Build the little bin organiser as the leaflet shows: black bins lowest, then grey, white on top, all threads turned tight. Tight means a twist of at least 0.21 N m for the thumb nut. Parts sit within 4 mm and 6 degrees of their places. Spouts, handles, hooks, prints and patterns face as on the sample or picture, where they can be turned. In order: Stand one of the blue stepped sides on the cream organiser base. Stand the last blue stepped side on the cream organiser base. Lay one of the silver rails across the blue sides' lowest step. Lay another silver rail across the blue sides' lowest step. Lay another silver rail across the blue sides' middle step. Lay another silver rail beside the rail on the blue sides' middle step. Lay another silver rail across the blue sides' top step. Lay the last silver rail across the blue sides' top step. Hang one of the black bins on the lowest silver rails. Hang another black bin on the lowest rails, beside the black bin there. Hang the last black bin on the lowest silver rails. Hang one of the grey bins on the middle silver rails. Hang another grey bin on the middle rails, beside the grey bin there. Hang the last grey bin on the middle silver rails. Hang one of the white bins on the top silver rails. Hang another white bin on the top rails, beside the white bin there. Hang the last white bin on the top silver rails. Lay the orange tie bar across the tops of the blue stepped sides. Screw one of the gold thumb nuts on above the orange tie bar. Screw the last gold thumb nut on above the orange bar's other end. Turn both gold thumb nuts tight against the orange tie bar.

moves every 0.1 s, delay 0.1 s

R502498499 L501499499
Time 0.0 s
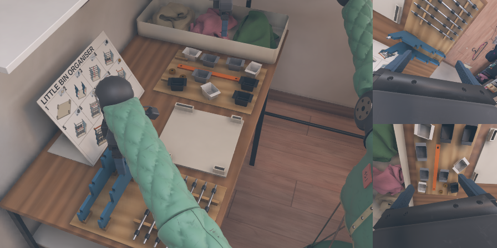C547 R534714578500600500496500400110e657685593 L457707412500600500496500400110e524671306

R502498499 B500500494
B500500479
L502498500 B500500463
B500500456
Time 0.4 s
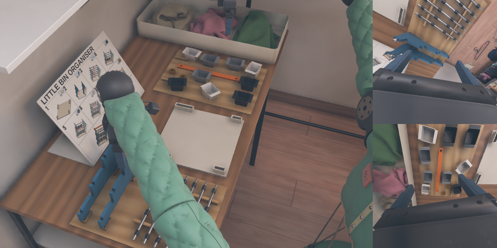C547 R544714585500600500491500400110e668685593 L458707424500600500491500400110e519671315

B500500459
B500500473
hold
hold
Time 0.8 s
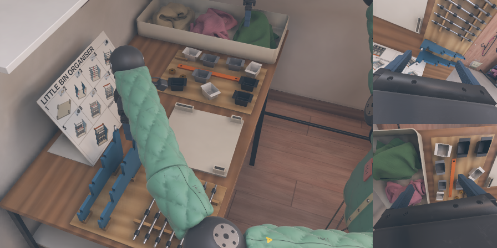C547 R559714594500600500483500402110e683685592 L461706441500600499483499402110e513671326

hold
hold
hold
hold
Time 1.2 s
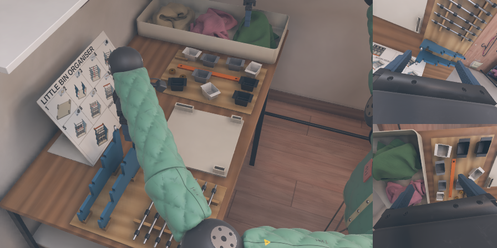C547 R559714594500600500483500402110e683685592 L461707441500600500483500402110e513671327

hold
hold
hold
hold
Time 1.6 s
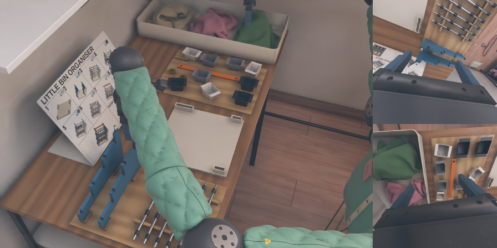C547 R559714594500600500483500402110e683685592 L460707441500600500483500402110e513671326

L500499499500496500500
L499501498500492500500
L498504496500487500500
L497508495500484500500
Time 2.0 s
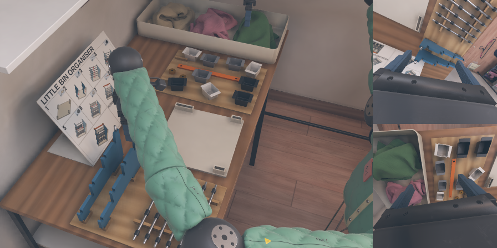C547 R559714594500600500483500402110e683685592 L460708440500600500493500400110e513671326

L496510495500482500500
L495510496500481500460
L495510496500480500460
L496511495500480501460
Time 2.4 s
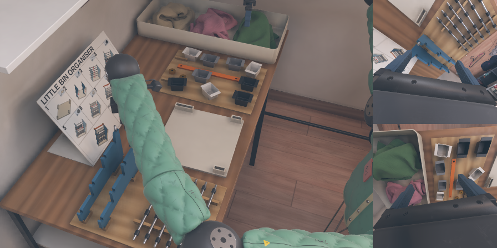C547 R559714594500600500483500402110e683685592 L457712439501600499520499402087e512673325

L496512495501480501460
L496511495501480500471e498503505
L495511495500480500500
L495511496500480500500
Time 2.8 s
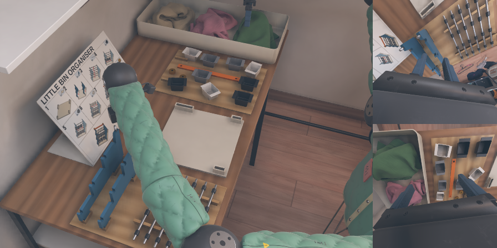C547 R559714594500600500483500402110e683685592 L455718437500600500548500412040e512673324

L496512496500481500500
L496512495500480500500
L496512495500481500500
L496512496500481500500
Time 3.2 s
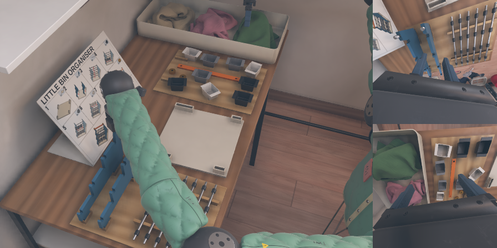C547 R559714594500600500483500402110e683685592 L453724436500600500571499429040e512675323

L495512496500480501500
L495512496500480501500
L496512495500481500500
L497512496501483500500e497506506
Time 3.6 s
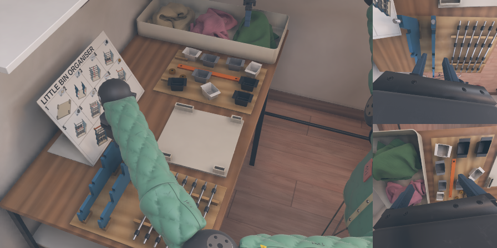C547 R559714594500600500483500402110e683685592 L451729435500600499588499452040e511676323

L497511496501487500500e498504506
L498510497500491500500e498504507
L500510498e497507507
L501510499e496510507
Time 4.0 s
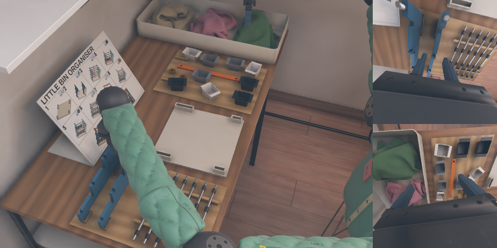C547 R559714594500600500483500402110e683685592 L450734434500600500594500465040e511677323

L501507499
hold
hold
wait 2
L501498498
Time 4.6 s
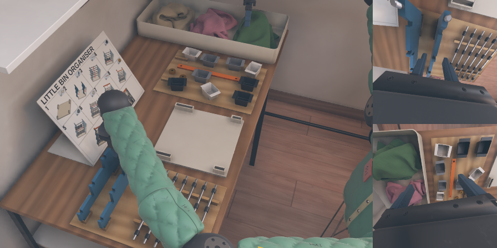C547 R559714594500600500483500402110e683685592 L450736434500600500594500465040e511678322

hold
L502497498
hold
L501498498
hold
L500500499
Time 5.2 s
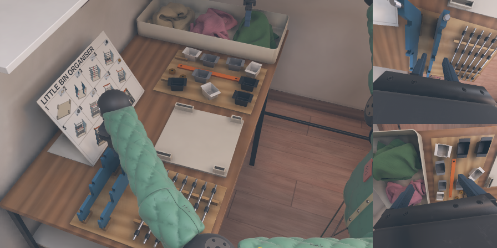C547 R559714594500600500483500402110e683685592 L450736434500600500594500465040e511678322

L500508499500499501500
L500518499
L500526498
L501527498
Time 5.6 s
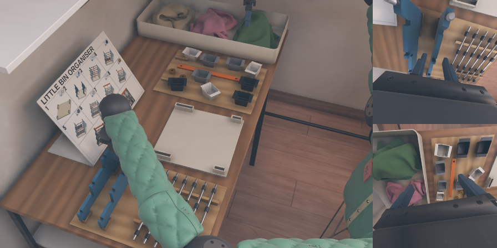C547 R559714594500600500483500402110e683685592 L450743434500600500594500465040e510681322

L501523498
L501517499
L501508499
hold
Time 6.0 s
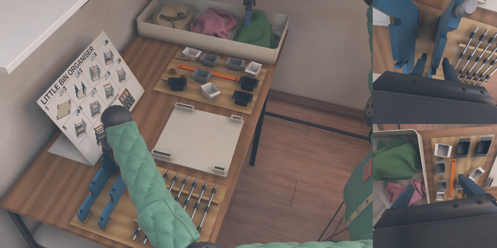C547 R559714594500600500483500402110e683685592 L450751434500600500594500465040e509685321

L501498499
L501498499501500500460
hold
L501498499500500500500
hold
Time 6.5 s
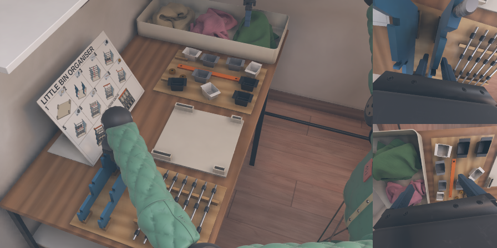C547 R559714594500600500483500402110e683685592 L450751434500600500594500465011e509685321

hold
hold
hold
hold
L501489499
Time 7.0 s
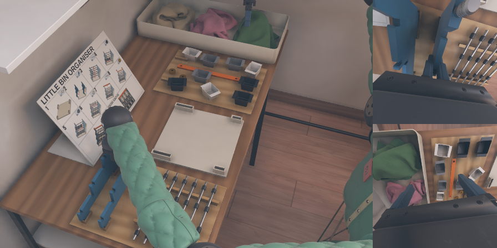C547 R559714594500600500483500402110e683685592 L450751434500600500594500465010e509685321

L502479500500499500500
L507471507500495500500
L513469516500491500500e502484519
L519475525500486500500
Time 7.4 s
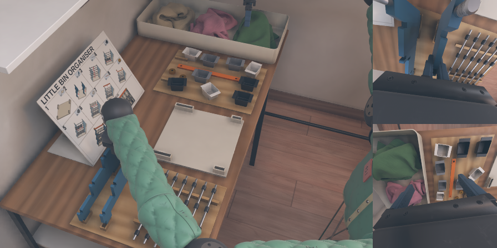C547 R559714594500600500483500402110e683685592 L452742437500600500596500472010e510680324

L523481532500483500500
L524488533500482500500
L525489534500481500500
L525490533500481501500
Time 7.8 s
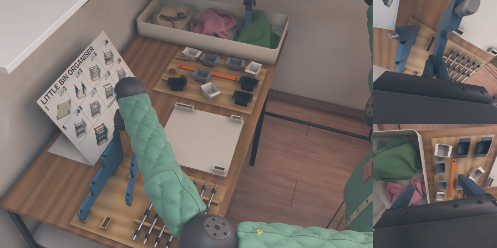C547 R559714594500600500483500402110e683685592 L461736451500600500600500497010e511674334

L526491534500481501500
L526493534500481500500e502493536
L525494533500481500500e503493536
L525494534501481500500e504493537
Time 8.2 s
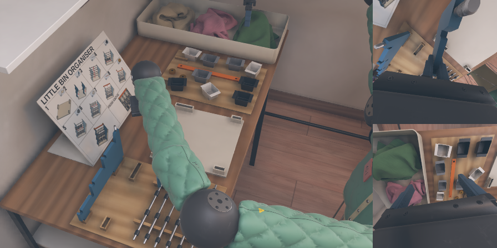C547 R559714594500600500483500402110e683685592 L472734466500600499597501525010e512669345

L524494533501481500500
L524495532500482500500
L525496533500481500500
L526497534500481500500
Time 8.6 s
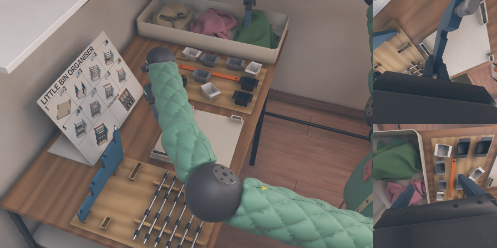C547 R559714594500600500483500402110e683685592 L481732480500600499586500551010e515666358

L525497533500481500500
L525497533500481500500
L525498533500481500500
L525500533500482501500e511498541
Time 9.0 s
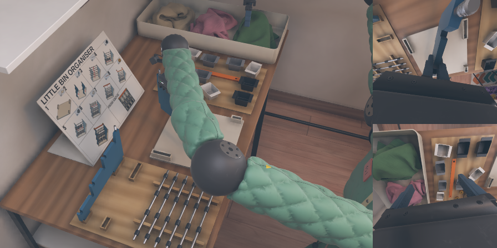C547 R559714594500600500483500402110e683685592 L492732495500600499569500573010e518663371

L525501533500482501500e512498541
L525501532501482500500e512501540
L525503533501481500500
L523506531500482500500
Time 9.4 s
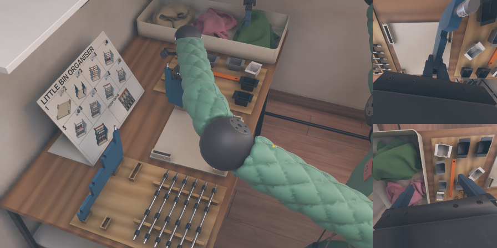C547 R559714594500600500483500402110e683685592 L501734509500600499547501588010e523661385

L520508527500485500500
L514511518500489500500
L510514511501493500500
L504513503
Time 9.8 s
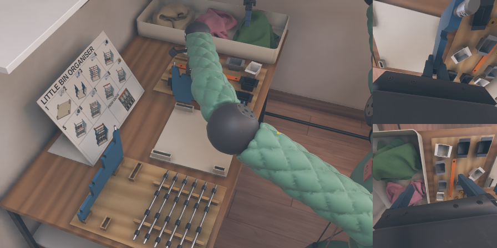C547 R559714594500600500483500402110e683684592 L508739518500600499531501595010e526662394

L502511500500499500500
L501506499
hold
hold
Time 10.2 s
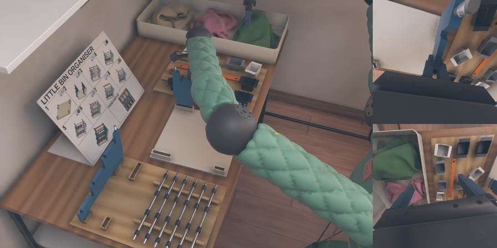C547 R559714594500600500483500402110e683684592 L508743519500600499530501595010e526664395

L501497498
hold
hold
hold
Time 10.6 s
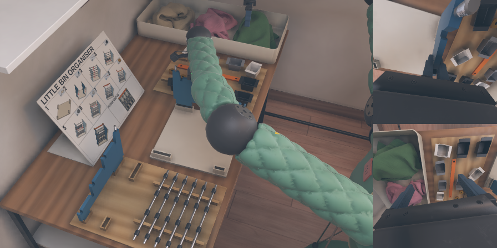C547 R559714594500600500483500402110e683684592 L508743519500600499530501595010e526664395

hold
L501497498
hold
hold
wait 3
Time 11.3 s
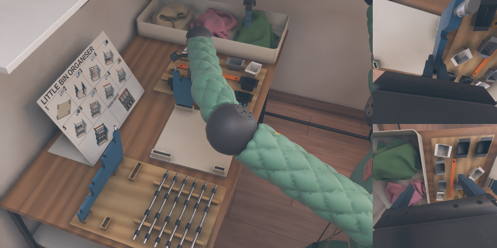C547 R559714594500600500483500402110e683684592 L508742519500600499530501595010e526663394

hold
L501499499
L502501500
L502503501501500500500
L503504501
L502504499
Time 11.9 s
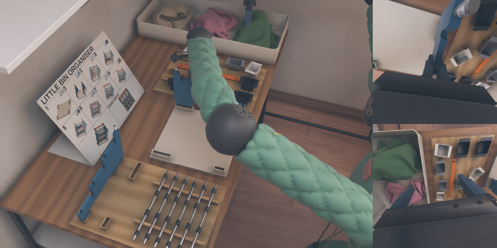C547 R559714594500600500483500402110e683684592 L508744519500600500530500595010e525664395

L501503499500501500500
L500503499
L501504499
L502505499
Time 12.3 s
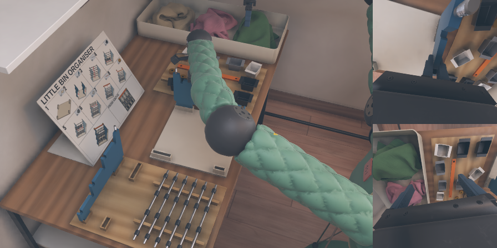C547 R559714594500600500483500402110e683684592 L508747519500600499531501595010e525665395

L501504499
L501504499
L501504499
L502504499
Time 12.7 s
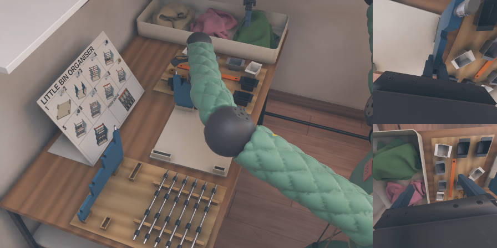C547 R559714594500600500483500402110e683684592 L508749519500600499531501595010e525667396

L501503499501500500526
hold
L501499499
hold
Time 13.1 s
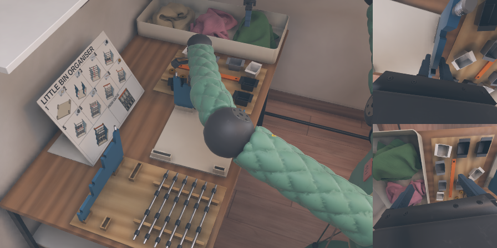C547 R559714594500600500483500402110e683684592 L509750519500600500531500595036e524667396

hold
hold
hold
hold
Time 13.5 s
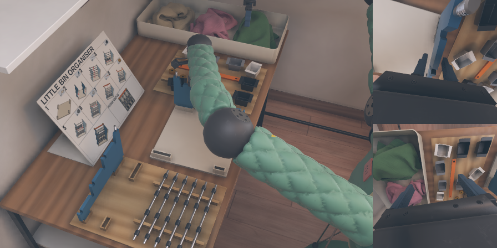C547 R559714594500600500483500402110e683684592 L508750519500600500531500595036e524667395

hold
hold
L501489499
L501478499
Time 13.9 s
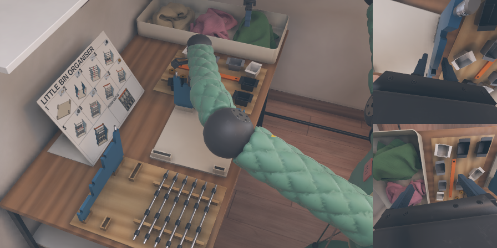C547 R559714594500600500483500402110e683684592 L509749519500600500531500595036e524667395

L501468498
L499464496500501500500
L492460490500505500500
L484461481500510500500
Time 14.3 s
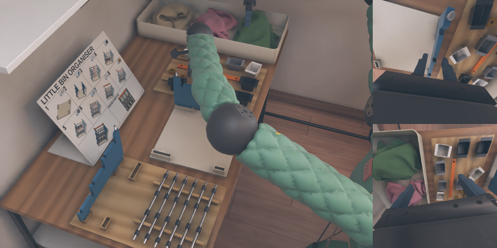C547 R559714594500600500483500402110e683684592 L507735518500600500534500594036e526661393

L475466472500515500500
L471474468500518500500e492501482
L469481466500519500500
L470484467500519500504
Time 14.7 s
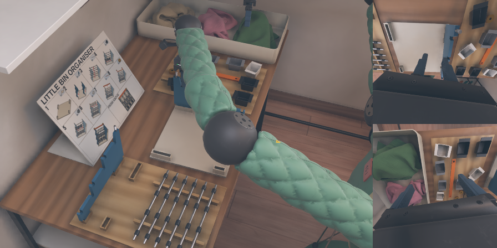C547 R559714594500600500483500402110e683684592 L496724506500600500555500583036e523659381

L470488467500519500500
L469490466500519500500
L470492466500519500500
L470494466500519500500
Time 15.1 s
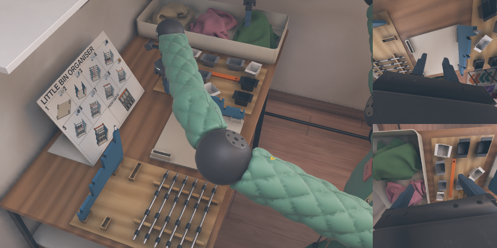C547 R559714594500600500483500402110e683685592 L483720492500600500576499565040e518661369

L471495467500519500500
L470496468500519500500
L470497467500519500500e493511488
L470498467500519500500
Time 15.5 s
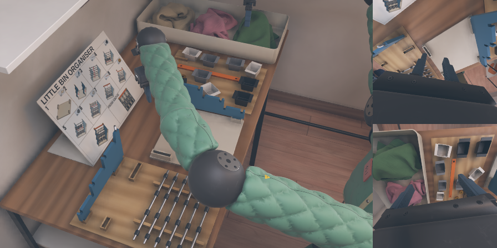C547 R559714594500600500483500402110e683685592 L470719479501600500591499542040e515665359

L470498466500519501500
L470500466500519501500
L469502466500519500500
L470503467500519500500
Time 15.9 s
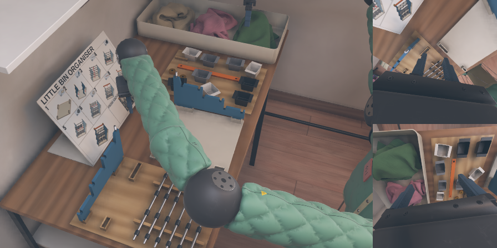C547 R559714594500600500483500402110e683685592 L457720465501600500599499515040e513669350

L470505467500519500500
L470505467500519500500
L471508467500518501500
L471511467500519501500
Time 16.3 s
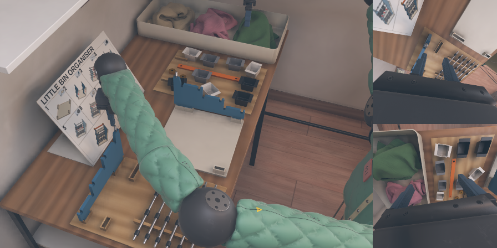C547 R559714594500600500483500402110e683685592 L444723451500600500599500488040e511674343

L473515469500517500500
L476518473500515500500e495517498
L485520482500510500500
L492519489500506501500
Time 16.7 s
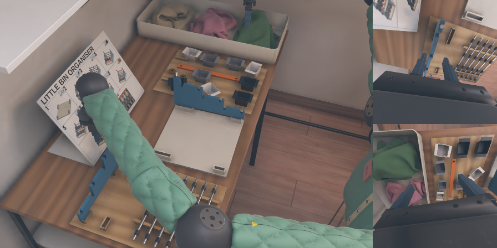C547 R559714594500600500483500402110e683685592 L434731441501600500594499467040e509680337

L498516496
L500512498
L501506499
hold
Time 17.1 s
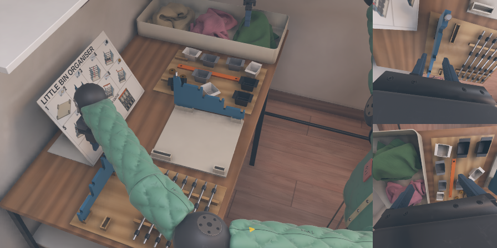C547 R559714594500600500483500402110e683685592 L433737440500600500594500465040e508682336

hold
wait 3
L501499500
hold
hold
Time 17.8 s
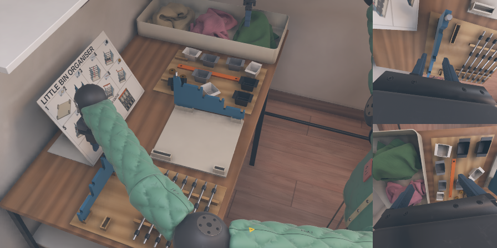C547 R559714594500600500483500402110e683685592 L433737440500600500594500465040e508683337

hold
L501508499
L501518498
L501526498
L501526498
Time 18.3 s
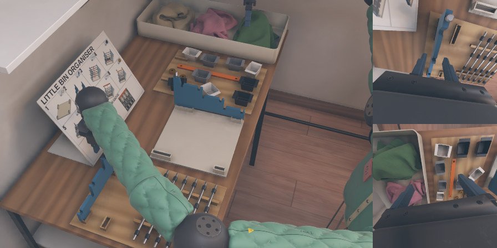C547 R559714594500600500483500402110e683685592 L433742440500600500594500465040e507686336

L501522499
L501515499500500500500
L501507499
hold
